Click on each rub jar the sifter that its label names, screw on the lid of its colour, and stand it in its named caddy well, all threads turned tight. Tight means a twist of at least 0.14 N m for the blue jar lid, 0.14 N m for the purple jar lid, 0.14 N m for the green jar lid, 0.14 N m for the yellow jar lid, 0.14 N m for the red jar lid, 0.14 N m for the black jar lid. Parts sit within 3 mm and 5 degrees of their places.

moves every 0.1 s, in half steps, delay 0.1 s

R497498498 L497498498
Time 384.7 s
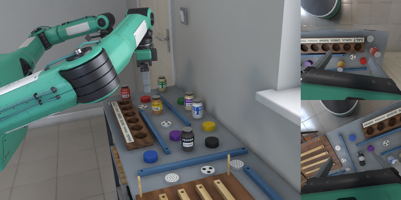C523 R489585484500600500493500600110e464545396 L444597598499600501493499600110e356561622

B501504499
B503515496
B506531493
B509544490
B511553488
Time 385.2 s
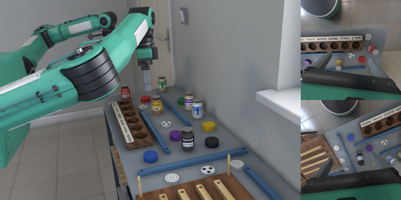C523 R490585489500600501494499600110e464545401 L447596604499600501494499600110e358561628

B511556486
B511555486
B510549488
B508539491
B505525494
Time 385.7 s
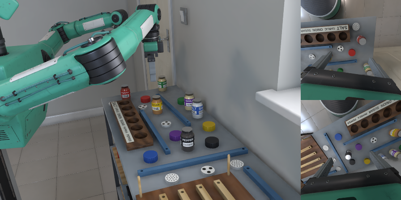C523 R495585512500600500499500600110e465545424 L457597629499600500499500600110e370561655

hold
hold
hold
R498498499
hold
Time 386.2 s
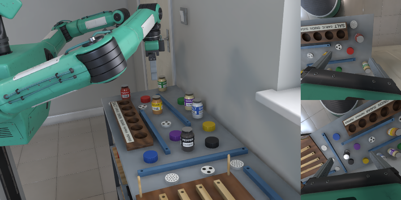C523 R496585513500600501500499600110e465545428 L459596630500600501500499600110e373561661

hold
hold
hold
hold
hold
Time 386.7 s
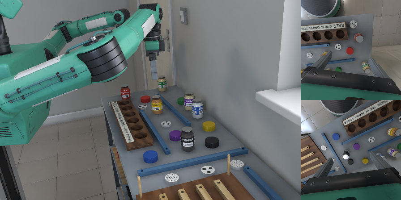C523 R496585515500600500499500600110e465545429 L459597631499600501500499600110e373561661

L496502499
L494504498498498499500
L493504495497496501500e497502501
L493506495497496501500e496494499
L493508493497496501500e497502501
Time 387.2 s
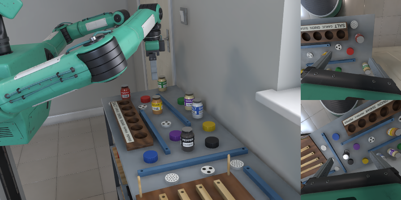C523 R496585515500600500499500600110e465545429 L459598631499600499498501600110e373563662

L492510490496496499500e496514502
L491512489496496499500e496516502
L490514486496496499500
L493516483494496501500e501524503
L495516479493494500500e508530503
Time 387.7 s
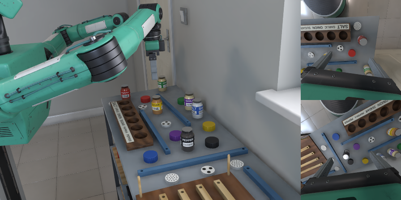C523 R496585515500600500499500600110e465545429 L457602629500600495494505600110e372567662

R498498499 L495518475493496500500e509532504
L497516469493496500500
L499516466494498501500
L502516462494498501500e523542501
Re501500506 L504514459494500501500e526532498
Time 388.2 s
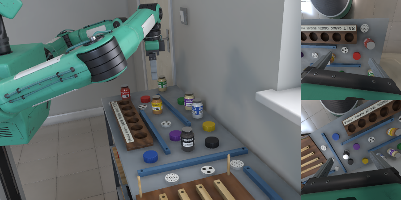C523 R496585515500600500499500600110e465545429 L457607622499599489490511599110e374573662

L505510455494500501500e529526500
L508506447496502499500e538530497
L510506446496502499500e539524496
L509504448497502501500e539518496
L508500450500504500500e543512493
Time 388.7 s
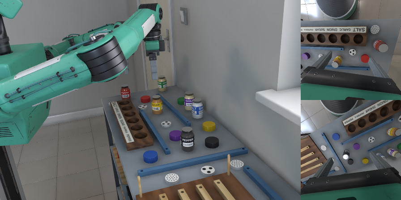C523 R496585515500600500499500600110e465545429 L460610610499599484491515598110e381580662

L506496449e545508492
L506496449500504500500e546502490
L505494450503506499500e546496490
L505492455504506498500e544492489
L503490456506504499500e539488493
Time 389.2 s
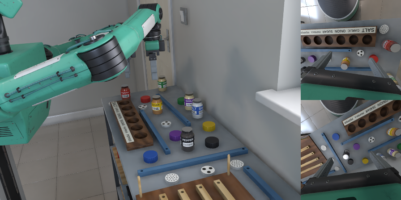C523 R496585515500600500499500600110e465544429 L462610598498599486495514599110e392581660

L501490460506504499500e537484492
L501488464507504500500e538480490
Re501500506 L500488468508504498500e534480489
L499488473508502498500e530480492
Re499500502 L497490476507502497500e526480491
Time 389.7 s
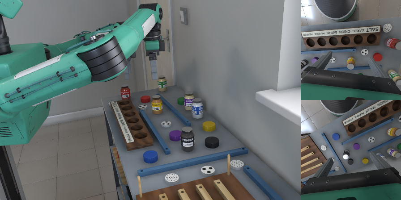C523 R496585515500600500499500600110e465544429 L463608588498600492498508600110e402576657

L498490479507502497500e520478492
L497490483506502499500e521482490
Re502506504 L497490486506502499500e519482494
L498494489506500499500e515484493
L497494491506500499500e511484495
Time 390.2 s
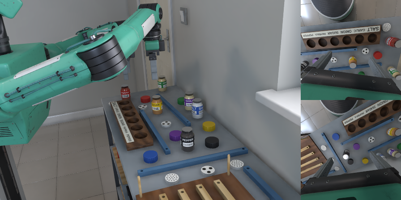C523 R496585515500600500499500600110e465544429 L462606584500600498499502600110e407571655

L497494493
hold
L498496496
L498496496501500498500
hold
L498498499
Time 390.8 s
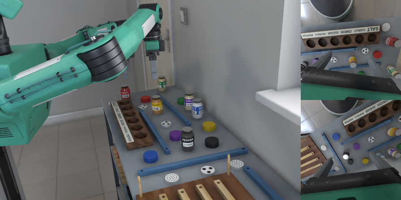C523 R496585515500600500499500600110e465545429 L462605583500600500499500600110e408569654

hold
hold
hold
L497496498
hold
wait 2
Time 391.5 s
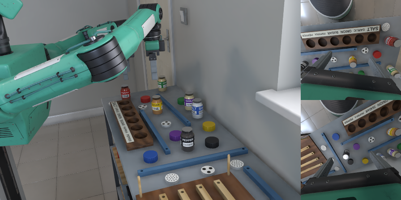C523 R496585515500600500499500600110e465545429 L462605583500600500499500600110e408569654

R498500496 L498498496
R498502489501502503500
R499506480503502507500
R500510468503504509500e501510474
R499516456505508513500e498508460
R497522444507510517500e496512449
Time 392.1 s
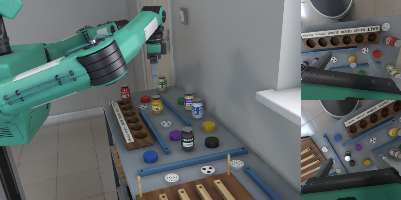C523 R496587510494600502502498600110e465546426 L462605583500600500499500600110e408569654

R497526434510512521500e494522438
R493530425512514525500e492524431
R488532419514516529500e484524418
R483534413516518530500e478526412
R479534408516522533500e472532407
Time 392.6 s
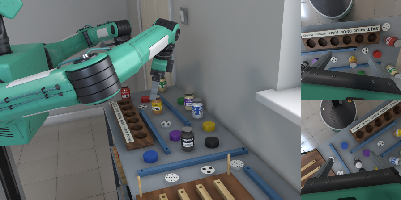C523 R495595492474595514516490598110e463550408 L462605583500600500499500600110e408569654

R474534404518524537500e465534406
R467534404523526538500e458536403
R463530406524528539500e447536400
R460528407524530539500e439538402
R458524410527532538500e433536407
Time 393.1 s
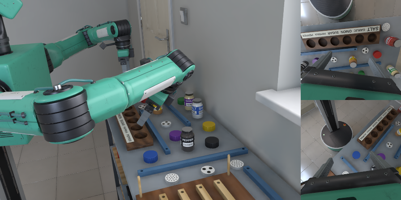C523 R487604468451577541543481588110e452559381 L462605583500600500499500600110e408569655

R455520413527534538500e423540408
R458516417527536538500e420536418
R459510423528536537500e416532425
R461508427528536534500e411528431
R463504431527536531500e414528441
